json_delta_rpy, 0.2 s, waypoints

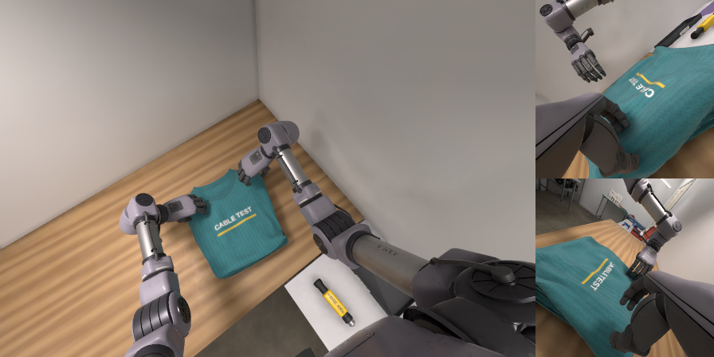R 499 -137 948, 0 5 -100, 1 100 5, 44, tips 15 18 124, 23 76 125, 5 77 125, -13 77 122, -34 77 109. L 503 115 877, 0 -15 -99, 1 99 -15, 42, tips 15 -17 124, 23 -74 126, 5 -74 125, -13 -73 121, -34 -73 109. Base. Camera 209 -27 1736, 32 -18 -93, -49 -87 0

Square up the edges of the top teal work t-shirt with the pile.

{"right": {"position": {"x": -0.2, "y": -0.5, "z": 0.0}, "grip": 0.45, "thumb": {"thumb_x": 0.1, "thumb_y": 0.0, "thumb_z": 0.0}, "index": {"index_x": 0.2, "index_y": -0.2, "index_z": 0.0}, "middle": {"middle_x": 0.0, "middle_y": 0.4, "middle_z": 0.2}, "ring": {"ring_x": -0.4, "ring_y": -0.2, "ring_z": 0.0}, "little": {"little_x": 0.0, "little_y": -0.2, "little_z": 0.0}}, "left": {"position": {"x": -0.9, "y": -4.5, "z": -1.5}, "grip": 0.27, "thumb": {"thumb_x": 0.0, "thumb_y": -1.1, "thumb_z": 0.0}, "index": {"index_x": -1.0, "index_y": 5.9, "index_z": 0.1}, "middle": {"middle_x": 0.0, "middle_y": 4.9, "middle_z": 0.0}, "ring": {"ring_x": 0.0, "ring_y": 4.3, "ring_z": 0.0}, "little": {"little_x": 1.0, "little_y": 4.9, "little_z": 0.0}}, "base": {"forward": -0.1, "left": 0.0, "turn_left": 0.0}}
